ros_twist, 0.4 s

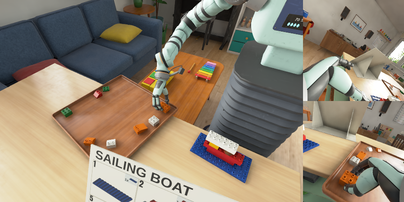R 300 -357 27, 9 43 -90, 98 -20 0, 26, tips 13 21 104, 17 59 105, 3 59 105. L 361 278 153, 10 -98 -16, -99 -11 5, 81, tips 13 10 103, 18 -89 104, 3 -89 105. Base. Camera 754 -138 549, -61 -38 -70, -53 85 0

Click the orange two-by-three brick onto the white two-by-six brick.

right_twist: {linear: {x: -0.002, y: -0.001, z: 0.078}, angular: {x: 0.00, y: 0.00, z: 0.00}}
right_gripper: {position: 0.011}
right_thumb: {thumb_x: 0.000, thumb_y: 0.000, thumb_z: 0.000}
right_index: {index_x: 0.000, index_y: 0.000, index_z: 0.000}
right_middle: {middle_x: 0.000, middle_y: 0.000, middle_z: 0.000}
left_twist: {linear: {x: 0.000, y: 0.000, z: 0.000}, angular: {x: 0.00, y: 0.00, z: 0.00}}
left_gripper: {position: 0.081}
left_thumb: {thumb_x: 0.000, thumb_y: 0.000, thumb_z: 0.000}
left_index: {index_x: 0.000, index_y: 0.000, index_z: 0.000}
left_middle: {middle_x: 0.000, middle_y: 0.000, middle_z: 0.000}
cmd_vel: {linear: {x: 0.000, y: 0.000}, angular: {z: 0.000}}
